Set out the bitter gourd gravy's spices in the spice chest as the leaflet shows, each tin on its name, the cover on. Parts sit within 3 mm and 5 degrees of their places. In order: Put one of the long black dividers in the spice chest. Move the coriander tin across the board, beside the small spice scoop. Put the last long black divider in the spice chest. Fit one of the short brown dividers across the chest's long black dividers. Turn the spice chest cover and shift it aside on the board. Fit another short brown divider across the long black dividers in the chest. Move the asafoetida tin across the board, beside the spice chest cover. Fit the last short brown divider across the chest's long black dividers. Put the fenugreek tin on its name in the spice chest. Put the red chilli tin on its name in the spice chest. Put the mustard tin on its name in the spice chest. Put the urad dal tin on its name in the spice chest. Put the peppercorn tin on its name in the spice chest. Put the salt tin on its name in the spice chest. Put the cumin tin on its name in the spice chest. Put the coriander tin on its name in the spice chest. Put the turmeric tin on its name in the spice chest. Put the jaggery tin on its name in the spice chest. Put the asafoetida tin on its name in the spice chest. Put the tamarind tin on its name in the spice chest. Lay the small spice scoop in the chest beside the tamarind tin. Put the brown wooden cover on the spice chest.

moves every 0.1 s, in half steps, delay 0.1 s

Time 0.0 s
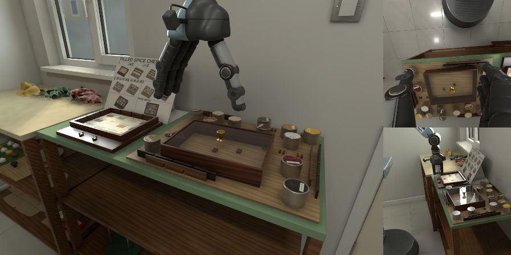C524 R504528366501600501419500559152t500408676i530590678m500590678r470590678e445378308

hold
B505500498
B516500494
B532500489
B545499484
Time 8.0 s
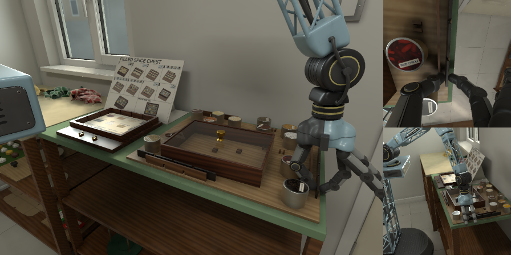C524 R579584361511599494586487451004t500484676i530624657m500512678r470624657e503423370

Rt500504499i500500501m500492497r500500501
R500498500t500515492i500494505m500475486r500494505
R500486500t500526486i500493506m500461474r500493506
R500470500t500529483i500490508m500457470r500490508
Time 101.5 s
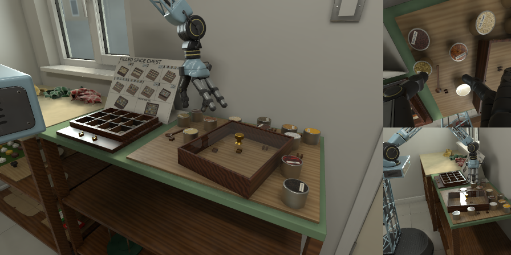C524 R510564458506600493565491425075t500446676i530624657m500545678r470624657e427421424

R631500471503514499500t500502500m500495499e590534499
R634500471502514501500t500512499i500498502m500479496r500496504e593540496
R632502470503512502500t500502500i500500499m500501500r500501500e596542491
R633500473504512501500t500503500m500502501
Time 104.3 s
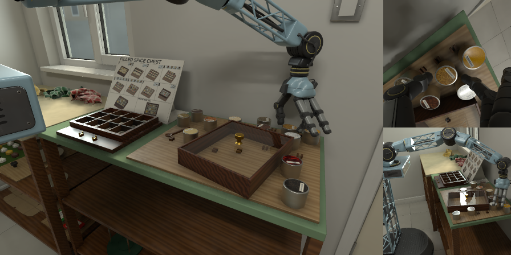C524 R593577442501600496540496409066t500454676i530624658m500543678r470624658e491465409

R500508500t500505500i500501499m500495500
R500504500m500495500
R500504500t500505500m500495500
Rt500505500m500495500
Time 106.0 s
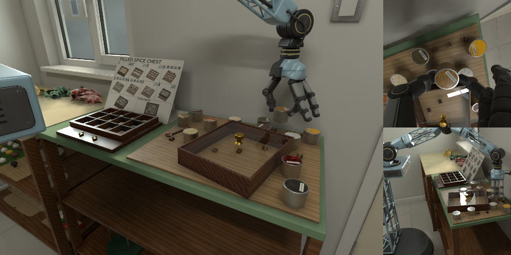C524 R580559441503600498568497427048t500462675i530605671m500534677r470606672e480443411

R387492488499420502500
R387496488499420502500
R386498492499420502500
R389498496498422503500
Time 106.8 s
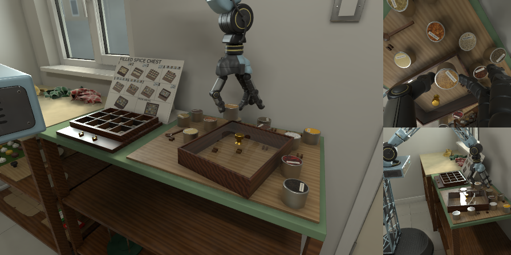C524 R533558439504600501593495535048t500462675i530598676m500534677r470602674e459408403

R395498525499422502500
R396498528501422503500
R397498533501422503500
R398498539499422502500
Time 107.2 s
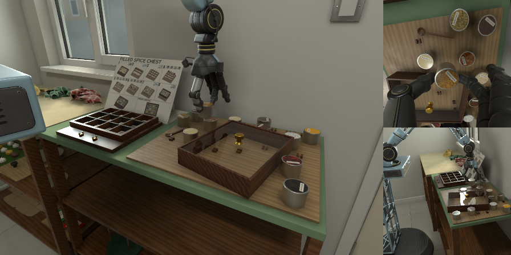C524 R508558445503600503552496585048t500462675i530598676m500534677r470602674e452398397

R399498545499420502500
R399498547499420502500
R401498548501422503500
R399498547501422503500e479496505
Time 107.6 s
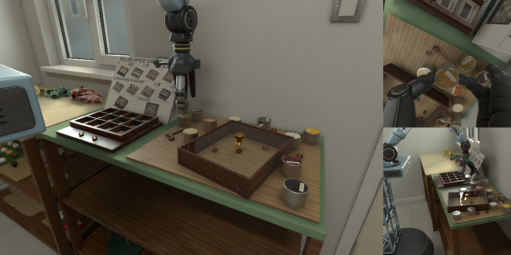C524 R486557455501600503495497600048t500462675i530598676m500534677r470602674e447395396

R399500547501422503500
R399498547502422501500
R401498549502422501500
R399498547499422502500
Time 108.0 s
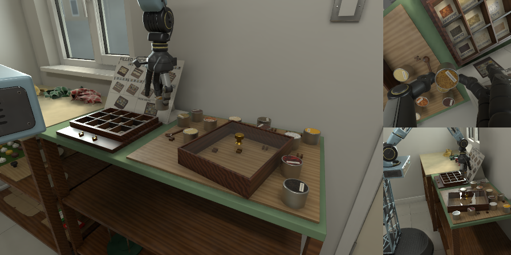C524 R465557465499600503441496581048t500462675i530598676m500534677r470602674e443395398

R398500549499422502500
R400498550502422501500
R399498547502422501500
R399500547501420503500
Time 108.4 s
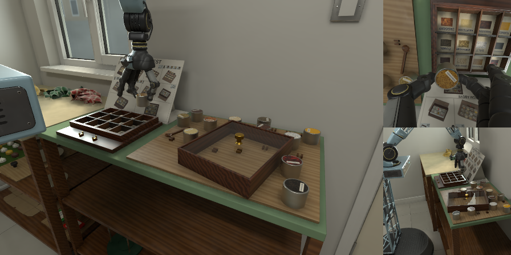C524 R443557475497600501406497534048t500462675i530598676m500534677r470602674e440398403

R400500550501422503500
R402502547502424501500e481524531
R415524539502434501500e480534540
R435550531502450501500e488546545
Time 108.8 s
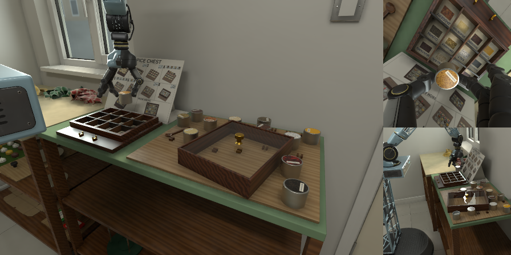C524 R422559485497600500402497479048t500462675i530598676m500534677r470602674e437404409

R465554515502474501500
R487536505502490501500
R498516499
R501508498
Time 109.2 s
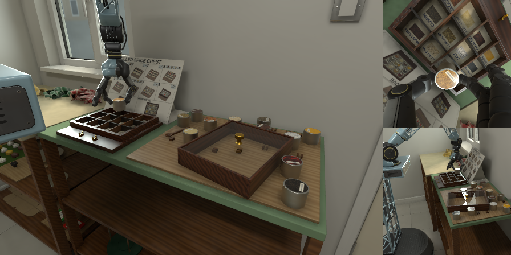C524 R418567487496600499406496467048t500462675i530598676m500534677r470602674e436410415

R503504499
hold
R500500500
R500500500
hold
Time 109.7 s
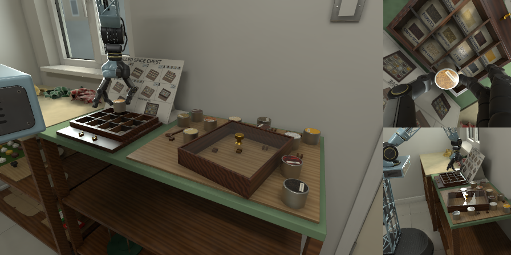C524 R418568487496600500406496467048t500462675i530598676m500534677r470602674e436411415

hold
hold
R502506497
R505514493
R506528495500502500500
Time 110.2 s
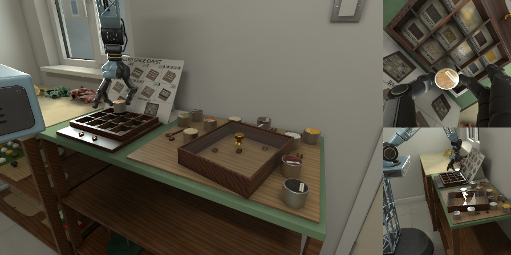C524 R418570487496600500406496467048t500462675i530598676m500534677r470602674e436411416

R502536497
R500532500
R500518500t500525492m500463486r500505497
R501508498t500509498m500487497r500502499
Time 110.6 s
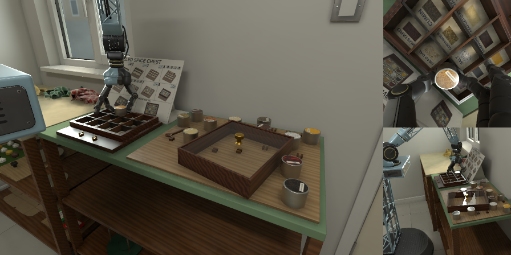C524 R419576487496600499405496468048t500462675i530598676m500534678r470602674e437415418

R500504500t500499500m500500501r500501500
R500502500m500501500
Rt500499500
Rt500499500m500499499r500498501
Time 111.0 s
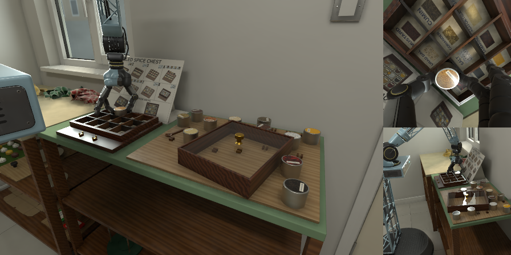C524 R419576487496600500405497468053t500461675i530598676m500537678r470602674e436416419

Rt500497500i500505497m500502499r500503499
Rt500493500i500512493m500505499r500510493
Rt500492501i500518488m500506500r500516489
Rt500492501i500516490m500504501r500511492
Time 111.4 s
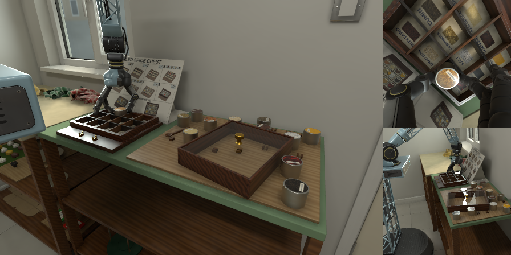C524 R419576487496600500405497468061t500457675i530608669m500541677r470608670e436416419

Ri500514489m500501501
Ri500509492r500510492
Ri500506495m500499500
Ri500504497r500507494
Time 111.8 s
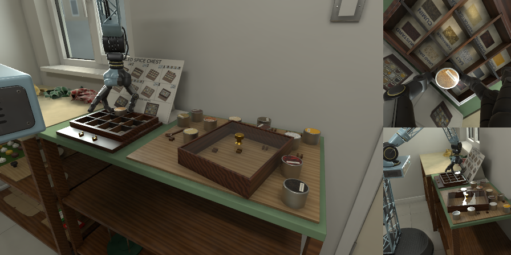C524 R419576487497600500405497468066t500453676i530621659m500542678r470620661e436416419

hold
R503494499t500499500
R503482499
R503458495500502500500t500502500
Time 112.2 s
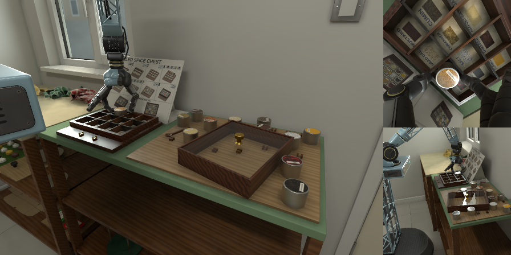C524 R419576487497600500405497468067t500452676i530625657m500542678r470625657e436415418

R509430487500508500500t500503500
R529426462500522500500t500502500m500501500
R555446426500540500500
R579474406498554499500
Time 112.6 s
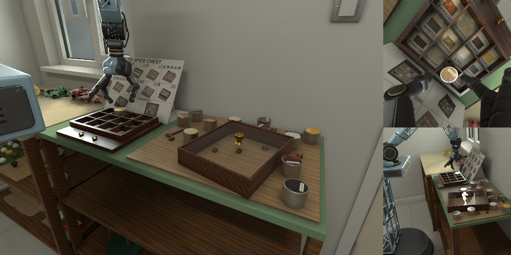C524 R425562478497600501401497484065t500454676i530625657m500543678r470625657e438402407

R592492405497560501500
R600500411499562502500
R610502421500562500500e530476460
R614502426498560499500e531482466
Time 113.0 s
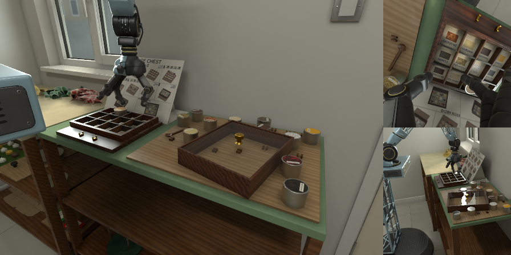C524 R446561460497600502404496529066t500454676i530625657m500543678r470625657e444394397

R615502428497560501500e535488466
R616504427497560501500
R615502428498560499500
R614502430498560499500
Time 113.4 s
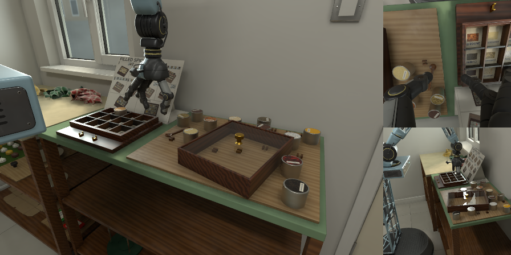C524 R468562446497600503423496563066t500454676i530625657m500543678r470625657e450393391

R615502428498560499500
R616502427498560499500
R615502428500560500500
R614502430500560500500
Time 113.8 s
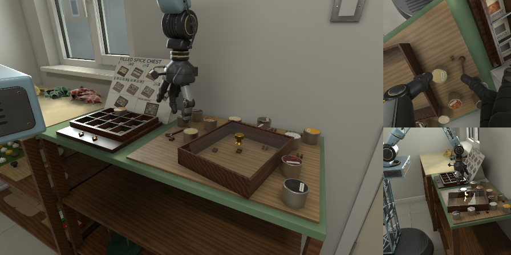C524 R492562431498600503458497591066t500454676i530625657m500543678r470625657e459392384

R615504428498560499500
R614502430499560497500
R615502431499560497500e537514484
R615502428498560499500e538518487
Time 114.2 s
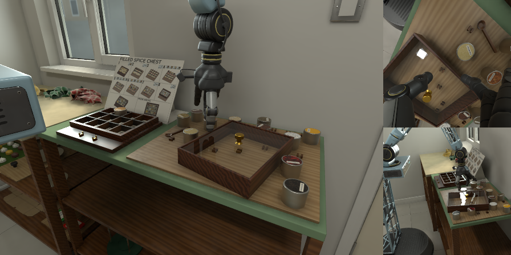C524 R520562414500600504507496600066t500454676i530625657m500543678r470625657e472395377

R615504428498560499500e541522487
R616502430499560497500e543524486
R615502428501560498500e544528489
R614504430500560500500e546532490
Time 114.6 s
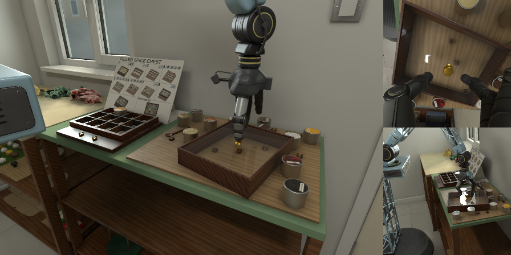C524 R545563399502600503550496586066t500454676i530625657m500543678r470625657e481400374

R614504430498560499500e547538491
R605508436498554499500e545540495
R589518445501546498500e543544498
R560526461501532498500e534538499
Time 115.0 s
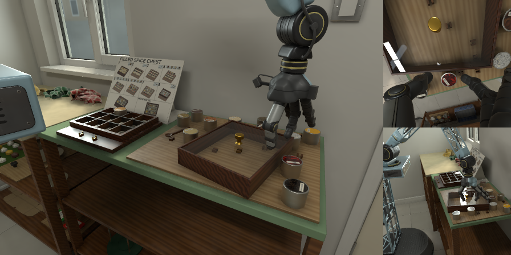C524 R567565386502600502580497560066t500454676i530625657m500543678r470625657e491409373

R530526482499516497500e522526500
R507520497
R499512502
hold
